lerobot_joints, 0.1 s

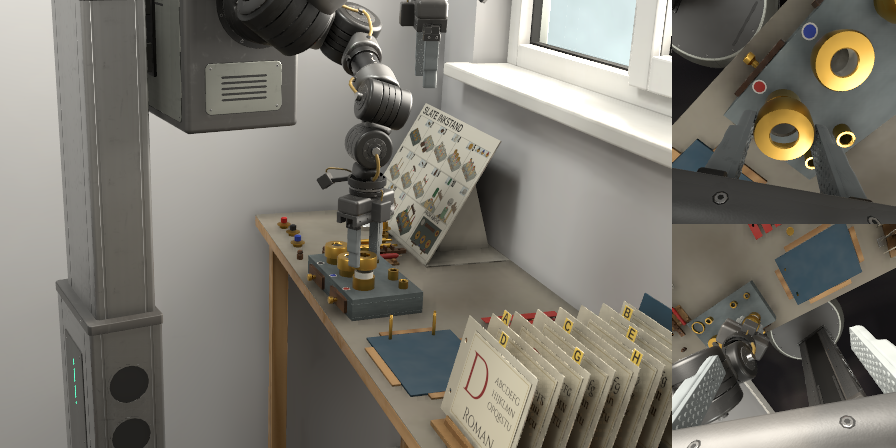R joints 143 15 -125 132 -43 27 -132, 381 -136 457, 0 0 -100, -45 -89 0, 110. L joints 76 -4 -116 100 -67 -18 125, 362 4 101, 0 0 -100, 93 37 0, 48. Torso joints 896. Base. Camera -502 -1456 701, 46 84 -30, 88 -47 3
{"right_j1.pos": 143.3, "right_j2.pos": 15.4, "right_j3.pos": -125.5, "right_j4.pos": 131.6, "right_j5.pos": -43.4, "right_j6.pos": 27.4, "right_j7.pos": -131.6, "right_grip.pos": 100, "left_j1.pos": 76.2, "left_j2.pos": -3.8, "left_j3.pos": -116.3, "left_j4.pos": 100.0, "left_j5.pos": -67.2, "left_j6.pos": -17.9, "left_j7.pos": 124.9, "left_grip.pos": 44, "t1.pos": 896.1, "forward.pos": 0.0, "left.pos": 0.0, "turn_left.pos": 0.0}

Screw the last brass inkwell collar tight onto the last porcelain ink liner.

{"right_j1.pos": 143.3, "right_j2.pos": 15.3, "right_j3.pos": -125.5, "right_j4.pos": 131.6, "right_j5.pos": -43.4, "right_j6.pos": 27.4, "right_j7.pos": -131.6, "right_grip.pos": 100, "left_j1.pos": 75.7, "left_j2.pos": -3.9, "left_j3.pos": -116.6, "left_j4.pos": 99.4, "left_j5.pos": -66.9, "left_j6.pos": -18.3, "left_j7.pos": 124.4, "left_grip.pos": 39, "t1.pos": 896.1, "forward.pos": 0.0, "left.pos": 0.0, "turn_left.pos": 0.0}
